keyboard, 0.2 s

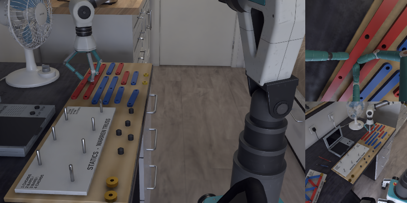R -256 519 1206, 0 100 0, 100 0 -5, 16, tips 0 -23 168, 5 6 168, -10 6 166. Base. Camera 513, 0 44 90, 100 0 0

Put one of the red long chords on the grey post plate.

> r12 x15
